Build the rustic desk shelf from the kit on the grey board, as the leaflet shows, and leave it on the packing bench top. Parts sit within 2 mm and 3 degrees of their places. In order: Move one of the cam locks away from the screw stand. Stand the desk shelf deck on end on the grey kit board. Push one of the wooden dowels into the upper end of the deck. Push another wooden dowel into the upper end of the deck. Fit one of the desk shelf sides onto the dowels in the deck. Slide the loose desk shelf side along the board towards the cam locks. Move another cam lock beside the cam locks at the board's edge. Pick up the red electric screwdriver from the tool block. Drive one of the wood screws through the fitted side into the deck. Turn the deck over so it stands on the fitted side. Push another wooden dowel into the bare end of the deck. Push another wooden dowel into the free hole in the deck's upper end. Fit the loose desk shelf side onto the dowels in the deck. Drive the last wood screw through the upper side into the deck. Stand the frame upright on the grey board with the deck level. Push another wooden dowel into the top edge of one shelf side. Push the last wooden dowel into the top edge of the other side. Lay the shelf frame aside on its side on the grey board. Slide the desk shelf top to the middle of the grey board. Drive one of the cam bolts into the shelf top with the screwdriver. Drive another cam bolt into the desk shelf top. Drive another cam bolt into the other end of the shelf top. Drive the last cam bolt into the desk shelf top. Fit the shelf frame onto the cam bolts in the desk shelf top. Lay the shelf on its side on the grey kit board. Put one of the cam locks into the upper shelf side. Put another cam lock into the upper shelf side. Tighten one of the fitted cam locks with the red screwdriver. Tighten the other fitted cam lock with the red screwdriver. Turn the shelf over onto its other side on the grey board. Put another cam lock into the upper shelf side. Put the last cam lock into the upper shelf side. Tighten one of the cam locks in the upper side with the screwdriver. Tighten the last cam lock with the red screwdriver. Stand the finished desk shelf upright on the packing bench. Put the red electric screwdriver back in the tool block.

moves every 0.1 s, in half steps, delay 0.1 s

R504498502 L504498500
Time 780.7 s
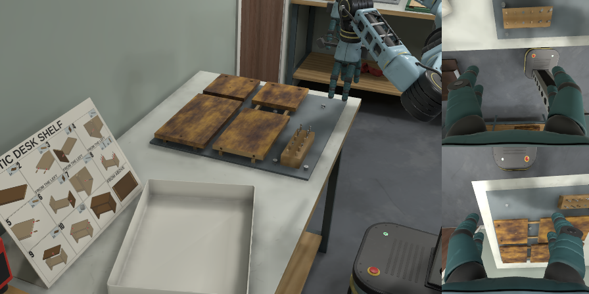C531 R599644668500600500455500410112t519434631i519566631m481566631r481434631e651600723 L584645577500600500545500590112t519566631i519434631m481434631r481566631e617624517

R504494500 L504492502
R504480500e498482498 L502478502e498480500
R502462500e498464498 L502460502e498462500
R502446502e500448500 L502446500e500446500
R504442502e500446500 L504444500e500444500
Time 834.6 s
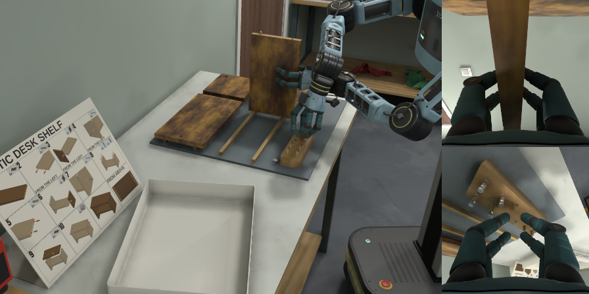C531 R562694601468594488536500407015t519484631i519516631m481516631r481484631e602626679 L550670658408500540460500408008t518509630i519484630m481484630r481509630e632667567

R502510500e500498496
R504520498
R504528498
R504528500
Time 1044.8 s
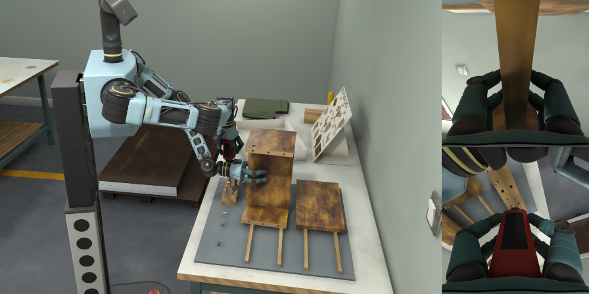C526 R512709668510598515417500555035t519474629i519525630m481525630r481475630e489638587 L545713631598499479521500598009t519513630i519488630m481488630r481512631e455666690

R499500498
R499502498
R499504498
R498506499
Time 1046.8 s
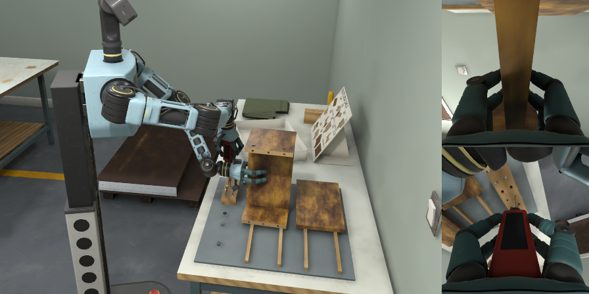C526 R512711668510598515417500555035t519474629i519525630m481525630r481475630e489639587 L545713631598499479521500598009t519513630i519488630m481488630r481512631e455666690

hold
hold
hold
hold
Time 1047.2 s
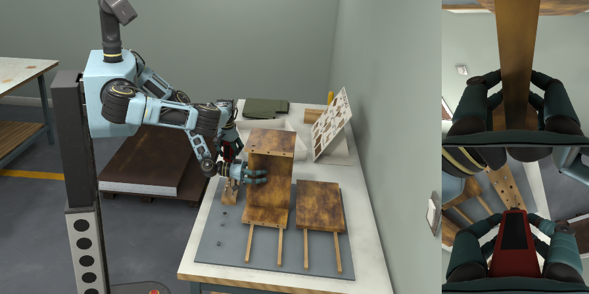C526 R512711668510598515417500555035t519474629i519525630m481525630r481475630e489639587 L545713631598499479521500598009t519513630i519488630m481488630r481512631e455666690

hold
hold
hold
Rt499530488i501454468m501456474r501545470
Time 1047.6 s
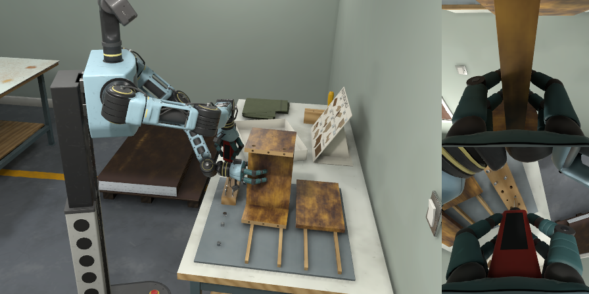C526 R512711668510598515417500555035t519474629i519525630m481525630r481475630e489639587 L545713631598499479521500598009t519513630i519488630m481488630r481512631e455666690

hold
hold
R498484499e503486503
R498456499
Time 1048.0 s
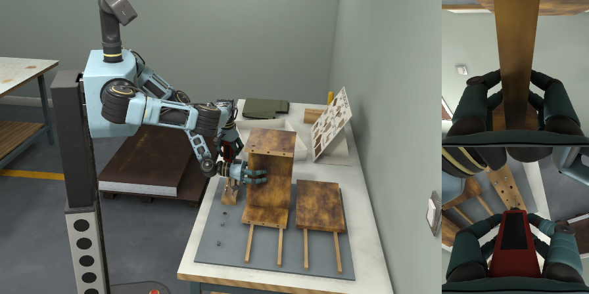C526 R512711668510598515417500555035t518474629i519524630m481525630r481475630e489639587 L545713631598499479521500598009t519513630i519488630m481488630r481512631e455666690

R498428499
R496412499
R497428497
R498454499 Lr501454456
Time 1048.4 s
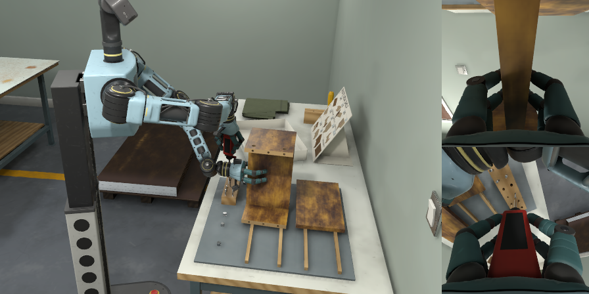C526 R512700668510598515417500555035t518474629i519525630m481525630r481475630e491632585 L545713631598499479521500598009t519513630i519488630m481488630r481512631e455666690

R498480499
hold
hold
R498494499
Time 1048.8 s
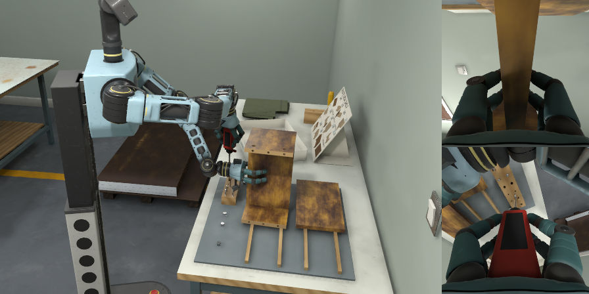C526 R512696668510598515417500555035t518474629i519525630m481525630r481475630e491631585 L545713631598499479521500598009t519513630i519488630m481488630r481512631e455666690

R498472499
R496444499
R497410497500504500500
R497388497500508500500e506444493
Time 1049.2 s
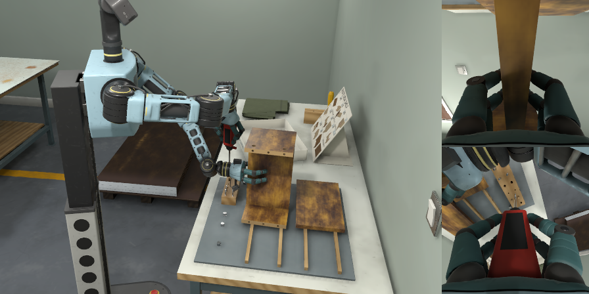C526 R512689668510598515417500556035t518474629i519525630m481525630r481475630e491628584 L545713631598499479521500598009t519513630i519488630m481488630r481512631e455666690

R497374497500510500500
R495368497500510500500
R495366497498510499500
R495366497498510499500
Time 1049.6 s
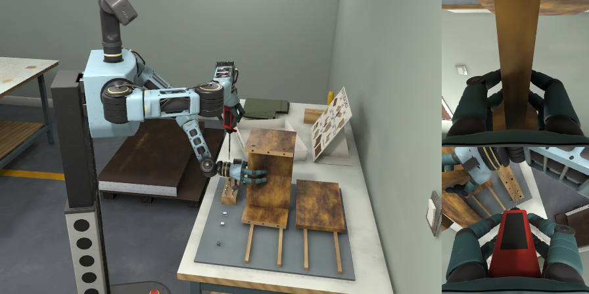C526 R512668667511598515420500560035t518474629i519525630m481525630r481475630e492618584 L545713631598499479521500598009t519513630i519488630m481488630r481512631e455666690

R495366497500510500500
R497368497500512500500e488436515
R502370492500512500500e484432512
R511372482500514500500
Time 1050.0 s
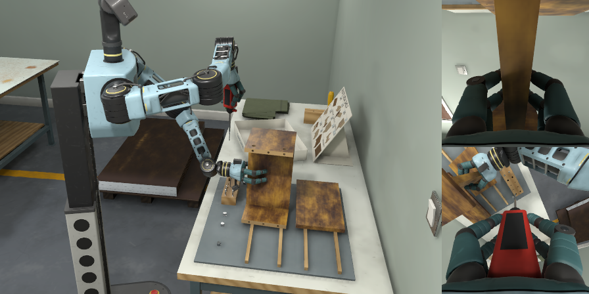C526 R512646667512598514424500565035t518474629i519525630m481525630r481475630e490607586 L545713631598499479521500598009t519513630i519488630m481488630r481512631e455666690

R529386466500516500500
R551402447500520500500
R570428431498524499500
R581450420498524499500
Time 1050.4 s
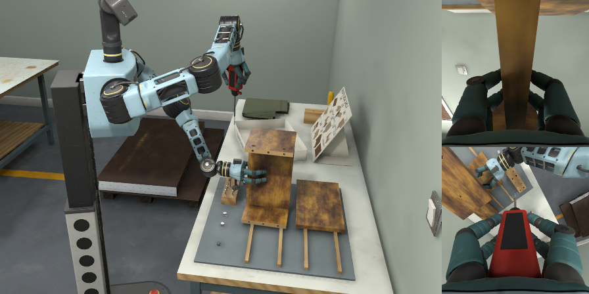C526 R519628659513598512432500573035t518474629i519524630m481525630r481475630e489599584 L545713631598499479521500598009t519513630i519488630m481488630r481512631e455666690

R586468415499524498500
R591476414501524498500
R591478412501524498500
R591480414501524498500
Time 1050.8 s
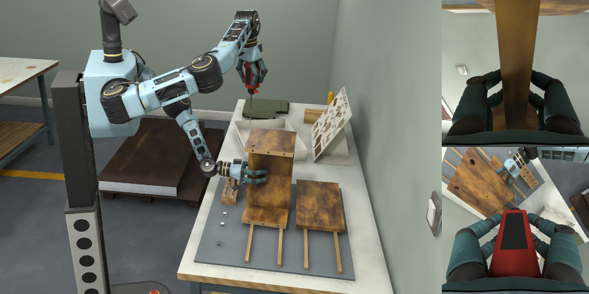C526 R535624645514598510443500582035t518474629i519524630m481525630r481475630e489598579 L545713631598499479521500598009t519513630i519488630m481488630r481512631e455666691

R586482417501524498500
R575488425498522499500
R556504444498516499500
R532522465e503504497
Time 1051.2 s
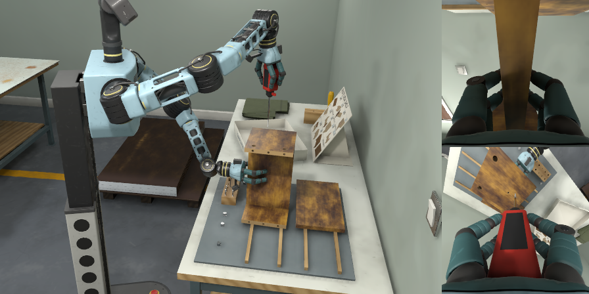C526 R549622632515598509454499589035t518474629i519524630m481525630r481475630e489597578 L545713631598499479521500598009t519513630i519488630m481488630r481512631e455666691

R512524485499504498500
hold
hold
R496498501
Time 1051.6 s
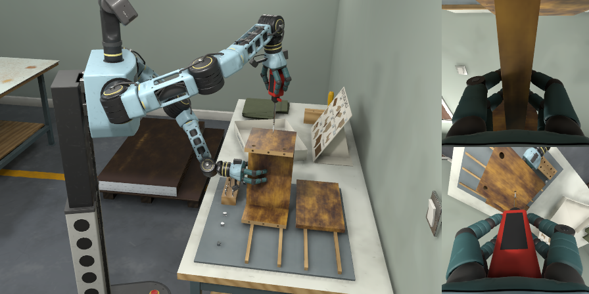C526 R551625630516598508455500590035t518474629i519524630m481525630r481475630e490598576 L545713631598499479521500598009t519513630i519488630m481488630r481512631e455666690

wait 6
R494496500
hold
hold
R494498498
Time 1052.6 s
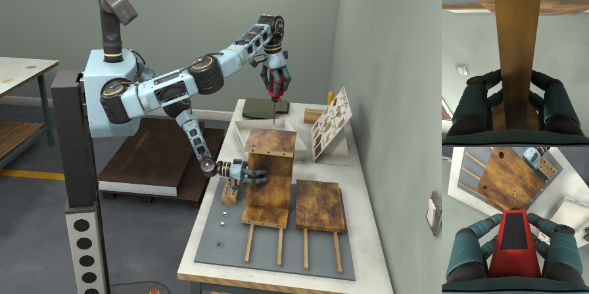C526 R551625630516598508455500589035t518474629i519524630m481525630r481475630e490598576 L545713631598499479521500598009t519513630i519488630m481488630r481512631e455666690

hold
hold
R495506497
R493512496 Lt499471485i501545458m501545457r501454455
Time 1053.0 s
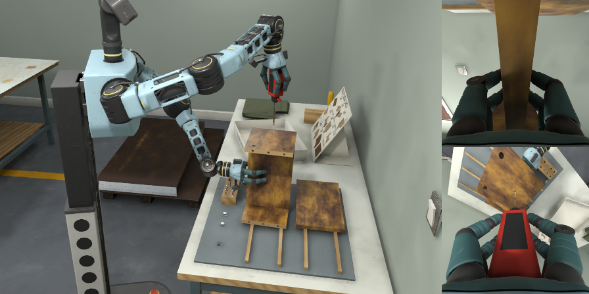C526 R550626630516598508455500589035t518474629i519524630m481525630r481475630e490598576 L545713631598499479521500598009t519513630i519488630m481488630r481512631e455666690

R493514496
R495508497
R496502499499500502500
hold
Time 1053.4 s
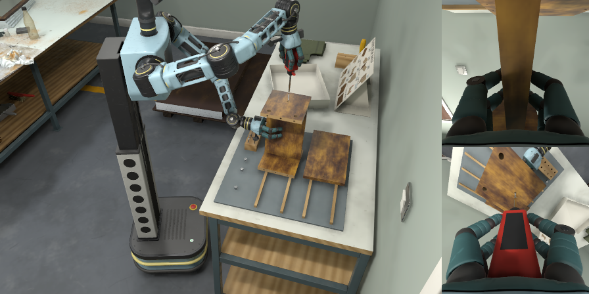C541 R560690591517598505471500596035t518474629i519524630m481525630r481475630e492662546 L555775592593500463537500593009t518513630i519488630m481488630r481512631e477728667

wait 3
R496498500
hold
R496500500
R496504500
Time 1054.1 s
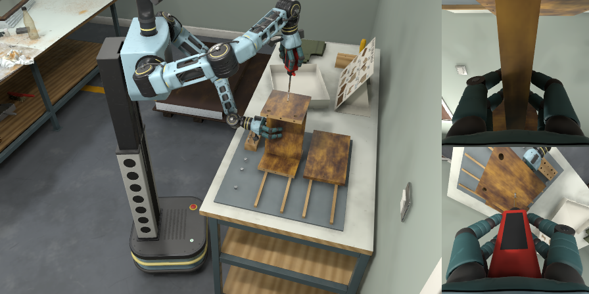C541 R560690591516599505471500596035t518474629i519525630m481525630r481475630e492662547 L555775592593500463537500593009t518513630i519488630m481488630r481512630e477728666

R496506500
R496506500
hold
hold
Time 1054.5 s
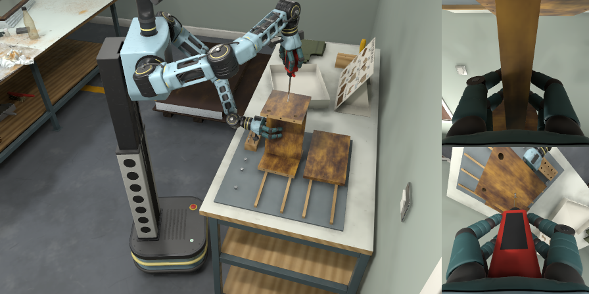C541 R560691591516599505471500596035t518474629i519524630m481525630r481475630e492662546 L555775592593500463537500593009t518513630i519488630m481488630r481512630e477728666

hold
R496498502
R496508502
R496520502
R496528500
R496530500
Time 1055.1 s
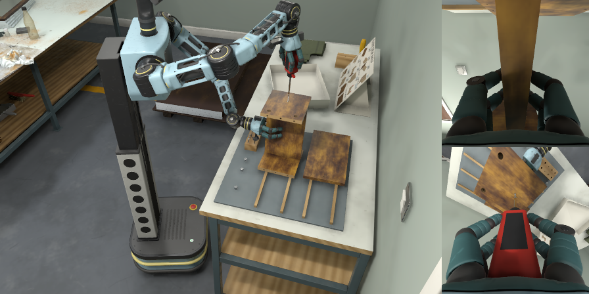C541 R560694591516599505471500596035t518474629i519524630m481525630r481475630e492664545 L555775592593500463537500593009t518513630i519488630m481488630r481512630e477728666

R496528498
R496530500
R498530500500500500500t500531486i500455472m500455472r500544472
hold
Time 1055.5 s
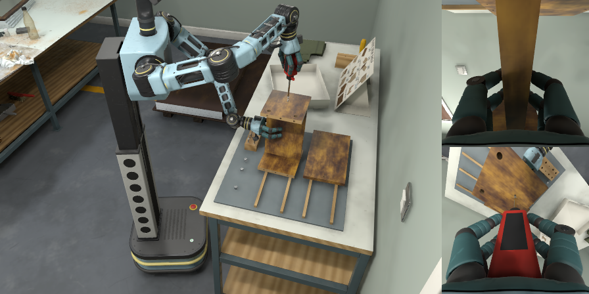C541 R560695591518598505471500596034t518473629i519524629m481525630r481475630e492665544 L555775592593500463537500593009t518513631i519488630m481488630r481512631e477728666

hold
hold
R502530500
hold
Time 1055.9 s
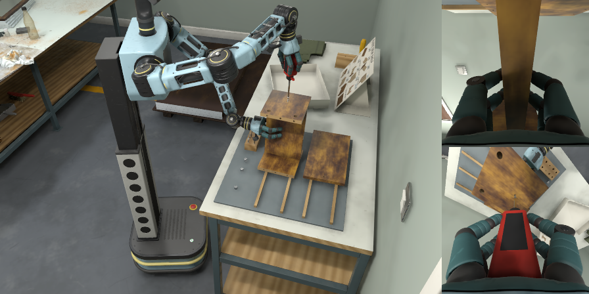C541 R559696591518598505471500596034t518473629i519524629m481525630r481475630e492665543 L555775592593500463537500593009t518513631i519488630m481488630r481512631e477728666

hold
hold
hold
R502528500 Lt501471484
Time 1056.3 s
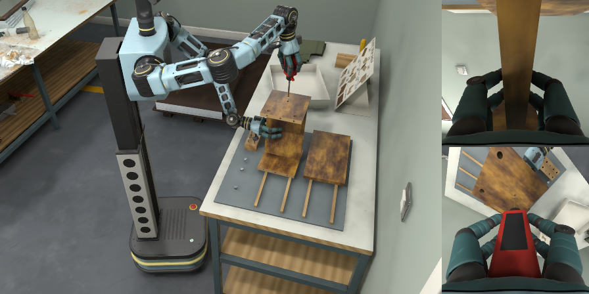C541 R559696591518598505471501596034t518473629i519524629m481525630r481475630e492666543 L555775592593500463537500593009t518513631i519488630m481488630r481512631e477728666

R502528500
R502528500
R502528500
R502528500
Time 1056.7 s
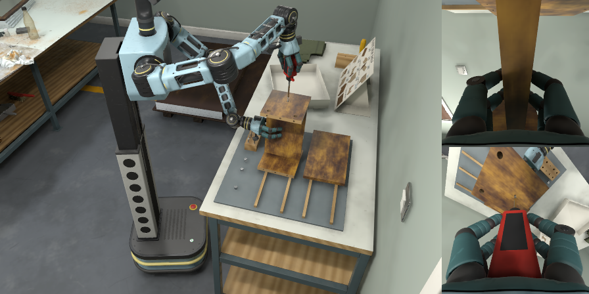C541 R559696591518598505471501596034t518473629i519524629m481525630r481475630e493666543 L555775592593500463537500593009t519513631i519488630m481488630r481512631e477728666

R502528500
R502528500
R502528500
R502528500
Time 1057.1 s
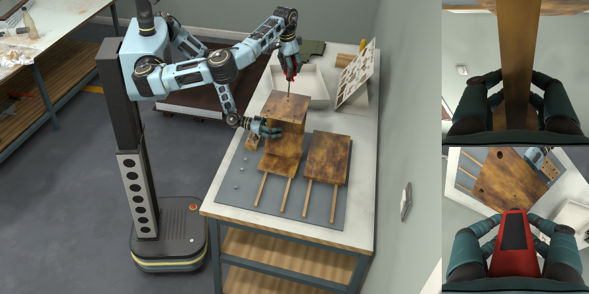C541 R559697591518598505470501596034t518473629i519524629m481525630r481475630e493666543 L555775593593500463537500593009t519513631i519488630m481488630r481513631e477728666

R502528500
R502530500
hold
hold
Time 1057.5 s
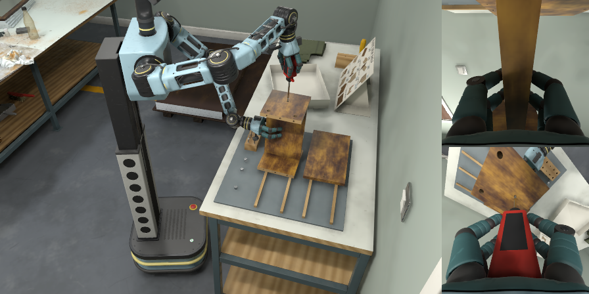C541 R559697591518598505470501595034t518473629i519524629m481525630r481475630e493666543 L555775593593500463537500593009t519513631i519488630m481488630r481513631e477728666

hold
R504528500
R502528500
R502530500
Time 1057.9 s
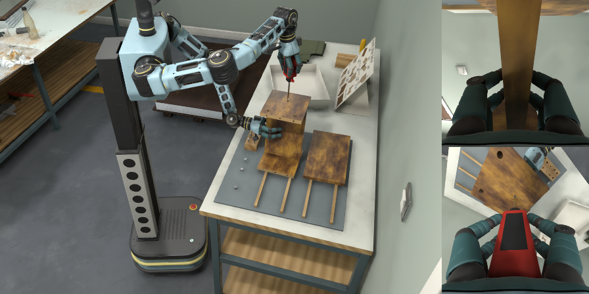C541 R559698591518598505470501595034t518473629i519524629m481525630r481475630e493666543 L555775593593500463537500593009t519513631i519488630m481488630r481513631e477728666

hold
hold
hold
hold
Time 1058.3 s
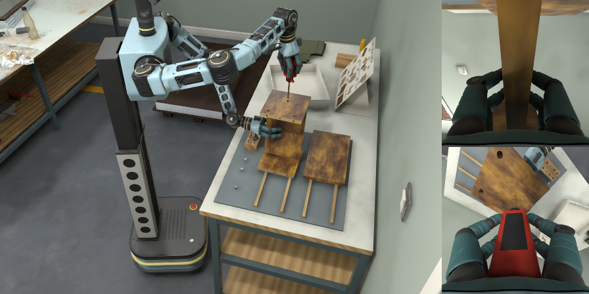C541 R559698591518598505470501595035t518473629i519524629m481525630r481475630e493666543 L555775593593500463537500593009t519513631i519488630m481488630r481513631e477728666

R502528498
R502530498
hold
hold
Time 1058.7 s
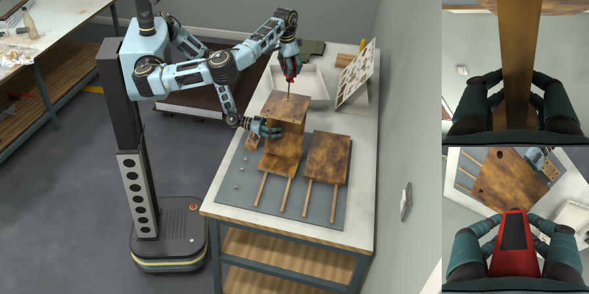C541 R559698591518598505470501595035t518473629i519524629m481525630r481476630e493667543 L555775593593500463537500593009t519513631i519488630m481488630r481513631e477728666

hold
R504528500
R502528500
R502528500
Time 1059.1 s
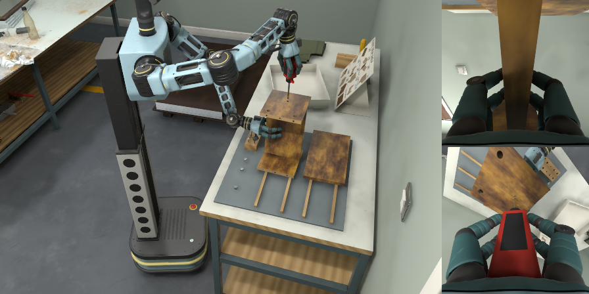C541 R559699591518598505470501595035t518473629i519524629m481525630r481476630e493667543 L555775593593500463537500593009t519513631i519488630m481488630r481513631e477728666

R502528500
R502530500
hold
hold
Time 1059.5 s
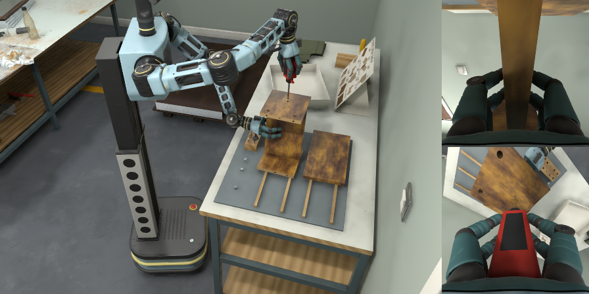C541 R559699591518598505470501595035t518473629i519524629m481525630r481476630e493667542 L555775593593500463537500593009t519513631i519488630m481488630r481513631e477728666

hold
hold
R504528498
hold
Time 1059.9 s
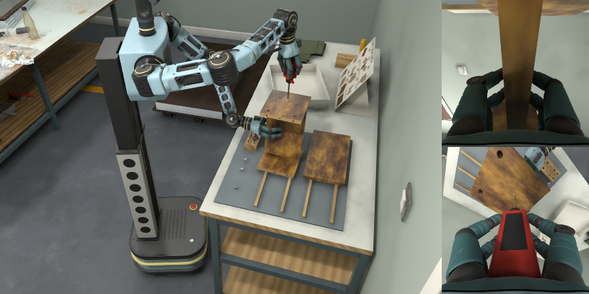C541 R559699591518598505470501595035t518473629i519524629m481525630r481476630e493667542 L555775593593500463537500593009t519513631i519488630m481488630r481513631e477728666

R502528500
R502528500
R502530500
hold
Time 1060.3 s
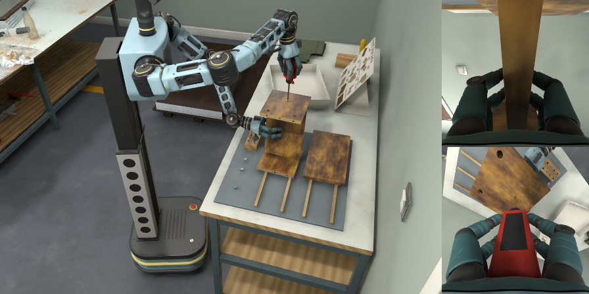C541 R559700591518598505470501595035t518473629i519524629m481525630r481476630e493667542 L555775593593500463537500593009t519513631i519488630m481488630r481513631e477728666

hold
hold
hold
R502530498
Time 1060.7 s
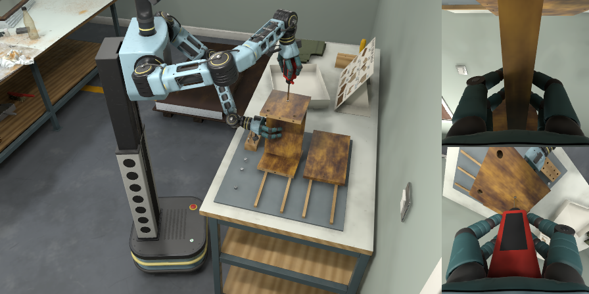C541 R559700591518598505469501595035t518473629i519524629m481525630r481476630e493668542 L555775593593500463537500593009t519513631i519488630m481488630r481513631e477728666

hold
hold
R504530500
Lt499471483i501545459m501545457r501454454
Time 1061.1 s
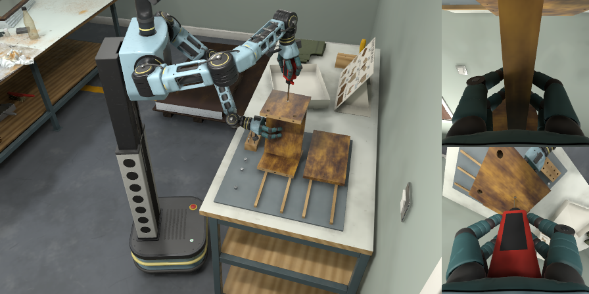C541 R559700591518598505469501595035t518473629i519524629m481525630r481476630e493668542 L555775593593500463537500593009t519513631i519488630m481488630r481513631e477728666

hold
hold
R502530498
hold
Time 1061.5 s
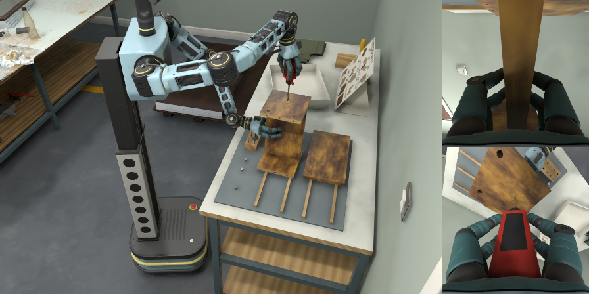C541 R559700591518598505469501595035t518473629i519524629m481525630r481476630e493668542 L555775593593500463537500593009t518513630i519488630m481488630r481513631e477728666

hold
hold
R502530500
hold
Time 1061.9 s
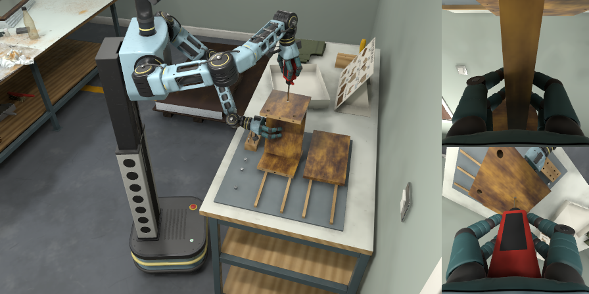C541 R559701591518598505469501595035t518473629i519524629m481525630r481476630e493668542 L555775593593500463537500593009t518513630i519488630m481488630r481513631e477728666

hold
hold
R504502498
R501478492
R487466461503510492500
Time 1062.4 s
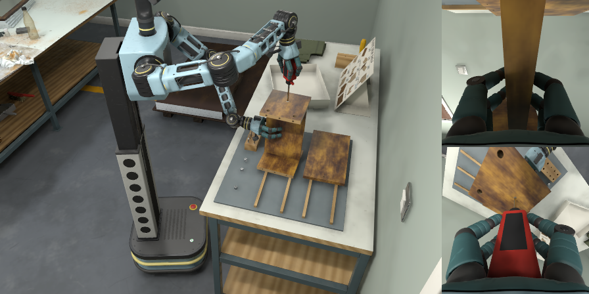C541 R560700591517598505470501595035t518473629i519524630m481525630r481475630e493668543 L555775592593500462538500593009t518513630i519488630m481488630r481512631e477728666

R468458423504514482500
R447466389504516472500
R439478372505518470500e437512344
R439488368505518468500
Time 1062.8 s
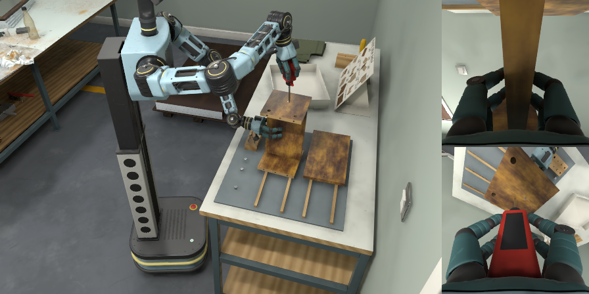C541 R555695576530595505478502597035t518473629i519524630m481525630r481475630e487668521 L556775592593500463537500593009t518513630i519488630m481488630r481513631e477728667

R441492370503518470500
R443494373503518470500
R443494373503518470500
R443494373503516470500
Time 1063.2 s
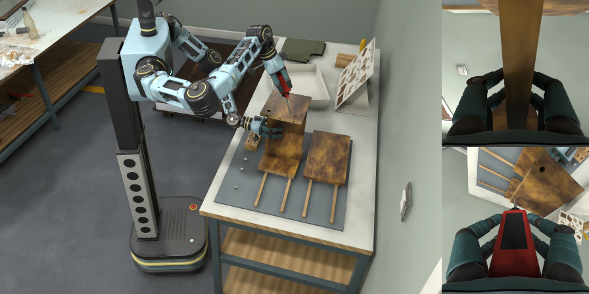C541 R546694553548588503489503599035t518473629i519524630m481525630r481475630e470673499 L555775592593500463537500593009t518513630i519488630m481488630r481512631e477728667

R443494373502516472500
R443494373502514474500
R445496373502514476500
R444496375502514478500
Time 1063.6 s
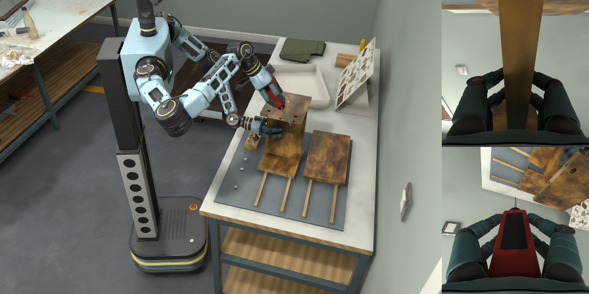C541 R537693531562578500497502600035t518473629i519524630m481525630r481475630e447678486 L555775592593500463537500593009t518513630i519488630m481488630r481512631e477728667

R444498375502514480500
R448496383502512482500
R451498391501510484500
R460496410499508486500e409514502
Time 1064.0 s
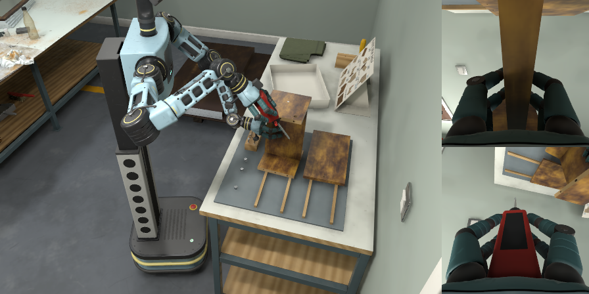C541 R529693510571571496505500600035t518473629i519524630m481525630r481475630e424680483 L555775592593500463537500593009t518513630i519488630m481488630r481513631e477728667

R468498431499508490500e433512504
R479498460e464510503
Re484506503
hold
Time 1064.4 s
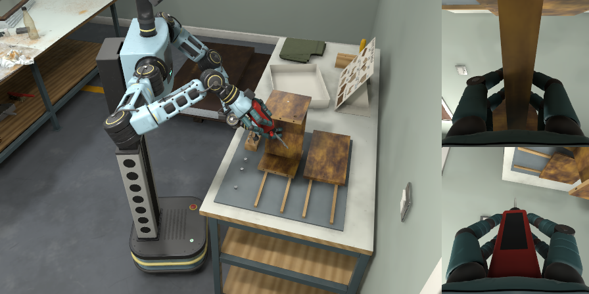C541 R525693501574567494508500600035t518473629i519524630m481525630r481475630e415682483 L555775592593500463537500593009t518513630i519488630m481488630r481512631e477728667

R496496502500500500500
hold
hold
L496498504
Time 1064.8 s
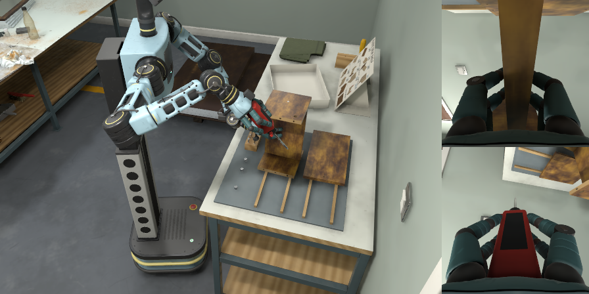C541 R525693501574567494508500600035t518473629i519524630m481525630r481475630e415682483 L555775592593500463537500593009t518513630i519488630m481488630r481513631e477728667

L497498506 B500500499
L497498512500498498500 B500499498
L497498516 B500498496
L498498522500496498500 B500497494
L498498528 B500497491
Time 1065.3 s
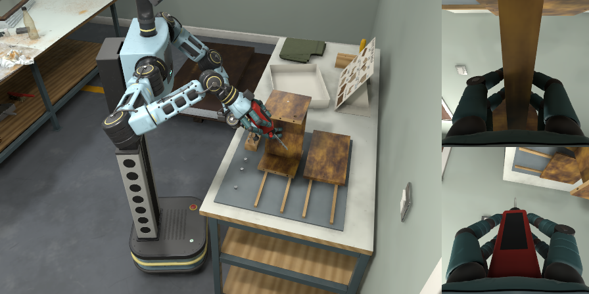C541 R524693499574567493509500600035t518473629i519524630m481525630r481475630e414682483 L555775592593500463537500593009t518513630i519488630m481488630r481513631e477728667

L499498532500496498500 B500496490
L499498538500494498500 B500496488
L498498542500494498500 B500495487
L500498548500494498500 B500494485
